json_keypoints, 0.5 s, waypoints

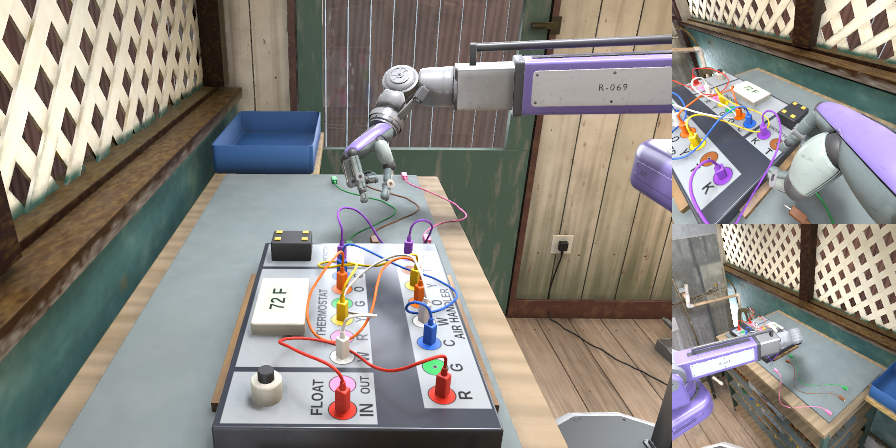R 653 13 132, -19 53 -82, 94 35 1, 9, tips 15 28 122, 15 67 123, 6 36 87, -8 32 78, -18 32 70. Base. Camera 738 908 467, -2 -92 -40, -100 2 0
{"arm": {"points": [675.8, -51.0, 231.2, 639.3, 7.8, 132.2, 666.2, 17.9, 132.4], "thumb": [14.6, 27.9, 121.6], "index": [15.2, 66.9, 122.8], "middle": [6.1, 36.2, 87.0], "ring": [-8.3, 31.5, 77.9], "little": [-18.1, 32.0, 69.9]}, "base": [0.0, 0.0, 0.000]}

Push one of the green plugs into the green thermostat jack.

{"arm": {"points": [675.1, -96.0, 163.7, 656.7, -16.6, 74.5, 685.4, -15.1, 74.5], "thumb": [14.7, 27.8, 121.6], "index": [15.3, 66.5, 122.8], "middle": [5.8, 36.7, 86.9], "ring": [-8.6, 31.1, 77.3], "little": [-17.5, 32.0, 69.7]}, "base": [0.0, -0.1, 0.000]}
